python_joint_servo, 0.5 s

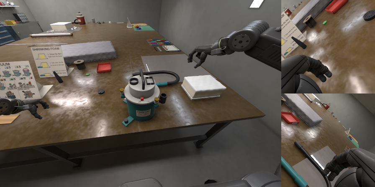R joints 140 73 -122 104 90 -53 20, 549 -344 353, 25 5 -97, 95 20 26, 32, tips 12 17 105, 20 62 105, 5 61 105, -8 34 55, -18 33 50. L joints 99 84 -107 96 75 -47 26, 518 481 137, 0 -1 -100, -99 -13 0, 58, tips 13 -4 105, 20 -74 106, 5 -74 105, -9 -33 56, -18 -32 50. Torso joints 753. Base. Head -8 43. Camera 135 -11 568, 72 -10 -68, -14 -99 0
right.servo_j([2.441, 1.282, -2.126, 1.819, 1.575, -0.929, 0.356])
right.gripper.move(0.032)
right.move_thumb(0.012, 0.017, 0.105)
right.move_index(0.020, 0.062, 0.105)
right.move_middle(0.005, 0.061, 0.105)
right.move_ring(-0.008, 0.034, 0.055)
right.move_little(-0.018, 0.033, 0.050)
left.servo_j([1.731, 1.469, -1.866, 1.677, 1.312, -0.827, 0.455])
left.gripper.move(0.058)
left.move_thumb(0.013, -0.004, 0.105)
left.move_index(0.020, -0.074, 0.106)
left.move_middle(0.005, -0.074, 0.105)
left.move_ring(-0.009, -0.033, 0.056)
left.move_little(-0.018, -0.032, 0.050)
torso.move(0.753)
base.move(0.000, 0.000, 0.000)
head.move(-0.143, 0.750)

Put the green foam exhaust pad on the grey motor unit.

right.servo_j([2.450, 1.281, -2.140, 1.820, 1.577, -0.924, 0.357])
right.move_little(-0.017, 0.033, 0.050)
left.servo_j([1.635, 1.305, -2.012, 1.146, 1.345, -0.666, 0.660])
left.move_middle(0.005, -0.075, 0.105)
